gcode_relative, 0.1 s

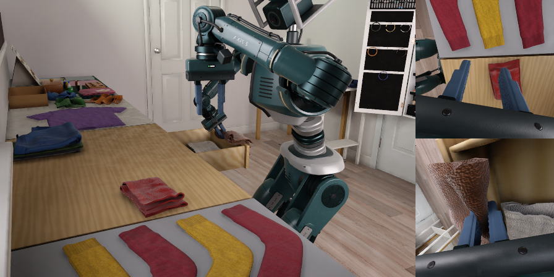R 146 -483 804, -53 -14 -83, 81 20 -55, 11. L 359 327 1125, -1 2 -100, 100 0 -1, 41. Base. Camera 519 1219 1337, -16 -94 -30, -99 17 1

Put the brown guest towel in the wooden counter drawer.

T1 G91 G1 X3.5 Y0.2 Z-4.9 A-0.1 B-0.9 C0.0 S7.1
